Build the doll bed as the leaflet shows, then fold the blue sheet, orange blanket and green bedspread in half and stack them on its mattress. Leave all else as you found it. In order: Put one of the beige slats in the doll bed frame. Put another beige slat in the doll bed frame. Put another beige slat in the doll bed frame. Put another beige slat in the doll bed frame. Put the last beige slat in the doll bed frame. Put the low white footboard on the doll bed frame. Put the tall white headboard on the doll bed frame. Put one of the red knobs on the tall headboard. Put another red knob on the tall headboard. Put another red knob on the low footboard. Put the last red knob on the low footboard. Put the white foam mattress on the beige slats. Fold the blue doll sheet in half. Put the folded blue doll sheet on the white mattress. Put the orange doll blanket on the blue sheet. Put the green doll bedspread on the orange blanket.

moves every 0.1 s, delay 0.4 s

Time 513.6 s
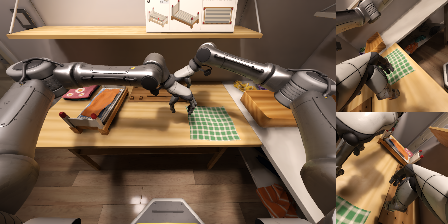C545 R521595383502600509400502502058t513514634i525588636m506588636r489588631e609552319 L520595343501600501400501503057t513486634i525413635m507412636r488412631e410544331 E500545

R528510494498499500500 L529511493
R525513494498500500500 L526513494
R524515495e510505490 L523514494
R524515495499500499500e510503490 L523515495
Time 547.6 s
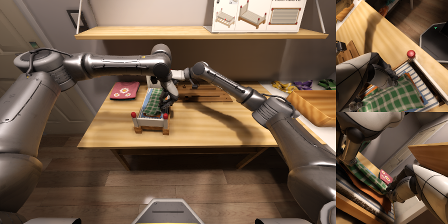C545 R495597397455586524413452507000t517540635i525554636m507555637r489551632e598577321 L492598357452587508413451506000t517459636i526446636m507446636r489449631e412539331 E500545

Rt502519493 Lt502480493
Rt502519493 Lt502479493
Rt502519493 Lt502479493
Rt502517494i498492497m499493497r500501500 Lt502481493i497509496m499506497r500499500
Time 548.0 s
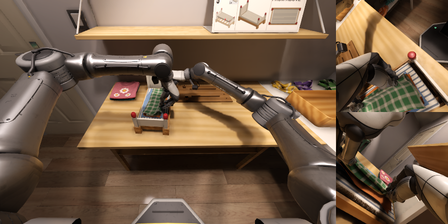C545 R495597397454585525413451506000t517541635i525554636m507555637r489551632e598578321 L493597357452587508413451506000t517459636i526446636m507446636r489449631e412539331 E500545

Rt501507497i499501499m500502498r500508501 Lt501492496i499500499m499497498r500492501
R499499499t499494499i500513501m500514500r500514500 L499500499t499506498i500487500m499487499r500486500
Rt498487499i500514499m500516499r500517500 Lt498513499i499485500m499485500r500482500
R499499498500500499500t497484500i499518499m500515499 L499500499t497516500i500481500m500484500r500488499
Rt498490500i499511499m500509499r500510500 Lt498510500i499489500r500490500
R500500499t499497500i500506500
L499500499500500499500
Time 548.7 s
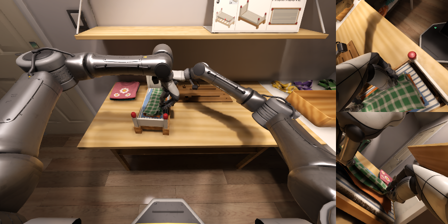C545 R495597397454585525413451506005t517540634i525560636m507562636r489561632e598578321 L493598357452587508413451506003t517459634i526440635m506439635r489439632e412539331 E500545

R499500499 Li500501500
L499500499
hold
R500499499500500499500 L499500499
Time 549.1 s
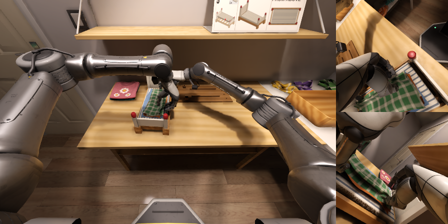C545 R495597397455586524412452506031t515527634i525574635m507574635r489573632e598577321 L493598357452587508413452506030t515472634i525426635m506426635r489427631e412539331 E500545

hold
R499499499 L499500499500500499500
R500499498 L500500499
R501499498500500499500 L501499499500500498500
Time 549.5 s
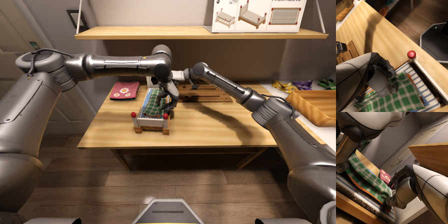C545 R495597397455586524412452506030t515527634i525574635m507574635r489574632e598577321 L493598357453588508412452506030t515472634i525427635m506426635r489426632e411540331 E500545

R504499499500500497500t500499500r500501500 L504499498500500497500t500501500i500499500m500499500r500499500
R505498499500500496500 L505499498500500496500
R506498498500500495500i500501500m500501500r500502500 L506498499500500495500i500498500r500498500
R507498498499500494500 L507498499500500495500
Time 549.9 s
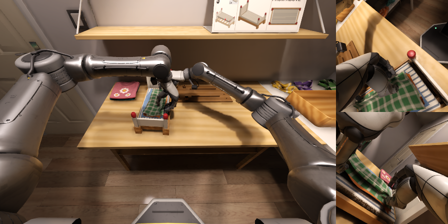C545 R495598397456586524412453506030t515527634i525574635m507574635r489574632e598577321 L493598357454588508412453506030t515472634i525427635m506426635r488426632e411540331 E500545

R508498498499500494500t500499500i500502500m500502500 L508498498500500495500t500501500m500499500r500498500
R508498498500500494500m500501500e502488502 L508498498500500494500i500499500
R509496498500500494500t500498500i500502500m500502500r500502500 L509498498500500494500t500502500i500498500m500498500r500498500
R510495498500500494500 L511496498500500493500
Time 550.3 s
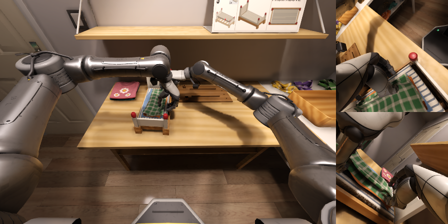C545 R497598397461589524409459507032t515527634i525574635m507575635r489575632e599574322 L495598357460591508409459506032t515473634i525425635m506425635r488425632e410542331 E500545

R512495499500500493500t500497500i500502500m500502500r500503500 L512494498500500493500t500503500i500498500m500497500r500498500
R514494498499500493500 L513494498499500493500
R514493498499500493500t500497500i500502500m500502500r500502500 L513493498499500493500t500503500i500498500m500498500r500498500
R515491498500500494500 L514490498500500494500e503500501
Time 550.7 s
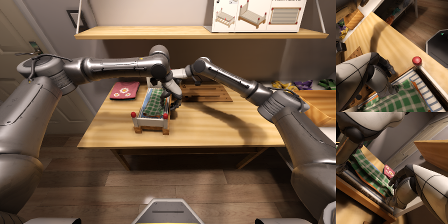C545 R502597396470592523406467507035t514526634i525576635m507576635r489577632e601568322 L500597357468594508406467507034t514474634i525424635m507424635r488423632e409544331 E500545

R515489498501500494500t500498500i500502500m500502500r500502500 L514489498500500494500t500502500i500498500m500498500r500498500
R515488497501500494500 L514488498500500495500
R513489498500500495500t500499500 L512489498500500496500t500501500i500499500
R509491498500500497500t500499500m500501500 L509490499500500496500i500499500
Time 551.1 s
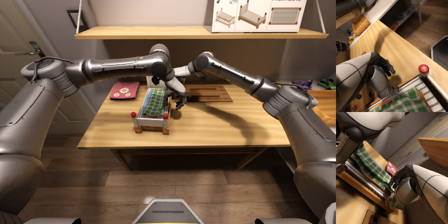C545 R508594396479595523403477507040t514523634i525578635m507579635r489580632e603563322 L506595356478597507403477507040t514477634i525422635m507421635r488421632e410545331 E500545

R506494499500500498500 L505493499500500497500
R503497499
R500498499 L500499499
hold
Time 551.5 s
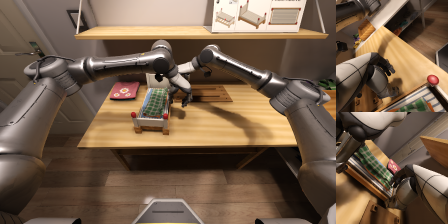C545 R515590396486596523401484507042t514521634i525580635m507580635r489581632e605559321 L512590356484599506402484507042t514479634i525420635m507419635r488419632e412545332 E500545

hold
R502498498500500499500t500499500i500501500 L497496499500500499500t500501500i500499500m500499500r500499500
R505497496t500498500i500502500m500502500r500502500 L495493499t500502500i500498500m500498500r500498500
R508496495500500499500i500502500 L492490498499499498500
R511496494500500498500 L490487498499499497500t500502500
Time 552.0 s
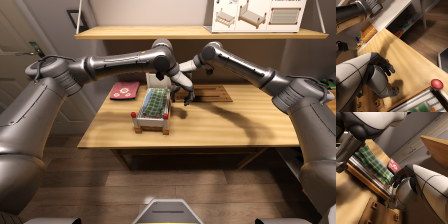C545 R516589395488596523401486507043t514521634i525580635m507581635r489581632e605558321 L513589356486599506401486507043t514479634i525419635m507419635r488419632e412545332 E500545

R513495493500500498500t500497500i500503500m500502500r500502500 L488485499499499497500t500503500i500498500m500498500r500497500
R515494491500500498500t500498500i500502500 L485484500499499497500t500502500r500498500
R517493490500500497500t499496500i500504500m500504500r500504500 L481485499499499497500t499504500i500496500m500496500r500496500
R519493488499500497500t500499500i500501500m500501500r500502500 L477486498499498497500t500501500i500499500m500499500r500499500
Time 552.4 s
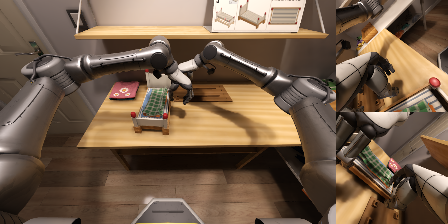C545 R519588394489597523401487507047t513520634i525582635m507582635r489583632e608557319 L511586356489599505401488506046t514480634i525418635m507418635r488417632e408544331 E500545

R521492486498501498500t499496500i499504500m500504500r500504500e514491490 L471488497499498497500t499504500i500496500m500496500r500496500e488501495
R523492483497502498500t500499500i499501500m500501500r500501500 L465491498499498498500t500501500i500499500m500499500r500499500e472496485
R525492481497502497500t499496500i500505500m500504500r500504500 L460494497499498498500t499505500i500496500m500496500r500496500
R526492479497502497500t500499500i500501500m500501500r500501500 L457494496499498498500t500501500i500499500m500499500r500499500
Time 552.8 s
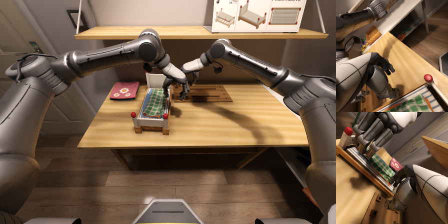C545 R526586390493597523401491507052t513517634i525585635m507585635r489586632e614554316 L504580356493600504400493505052t513483634i525415635m507415635r488414632e400542327 E500545

R526492479497503498500t499496500i500504500m500504500r500504500 L455495496498498498500t499504500i500496500m500496500r500496500
R527493478496503498500t500499500i500501500m500501500r500501500 L455496497498498499500t500501500i500499500m500499500r500499500
R526493478496502498500t499496500i500504500m500504500r500504500 L456497496499498499500t499504500i500496500m500496500r500496500
R525493477496502498500t500499500i500501500m500501500r500501500e516489481 L457498495499497499500t500501500i500499500m500499500r500499500
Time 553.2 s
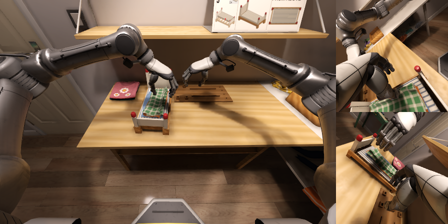C545 R537583383497598520401495510058t513514634i525588635m507588635r489589632e623550308 L489576355497600503400497502058t513486634i525412635m507412635r488411632e385541319 E500545

R524494476496503498500t499496500i500504500m500504500r500504500 L459500493499497500500t499504500i500496500m500496500r500496500
R523495475496503499500t500499500i500501500m500501500r500501500 L461501491499497500500t500501500i500499500m500499500r500499500
R521496474496503500500t499496500i500504500m500504500r500504500 L463503491499497500500t499504500i500496500m500496500r500496500
R520497474496503500500t500499500i500501500m500501500r500501500 L464503490499496500500t500501500i500499500m500499500r500499500e480494471
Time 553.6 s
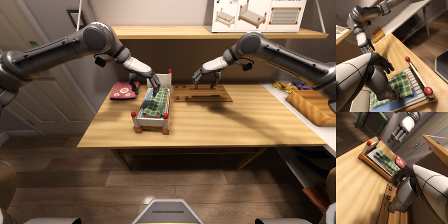C545 R549580373500599515401498514064t512511634i525591635m507591635r489592632e632546299 L469575354500600501400500498064t512489634i525409635m507409635r488408632e371541307 E500545

R520497474496503501500t499495500i500504500m500504500r500504500 L464504489499496501500t499505500i500495500m500495500r500495500
R520497473496503501500t500498500i500501500m500501500r500501499 L464504489500497501500t500502500i500499500m500499500r501499500
R520497473496503500500t499495500i500504500m500504500r500504499 L464503490500497501500t499505500i500496500m500495500r501496500
R519497474496503500500t500499500i500501500m500502500r500502500 L465503490500496500500t500502500i500498500m500498500r500498500
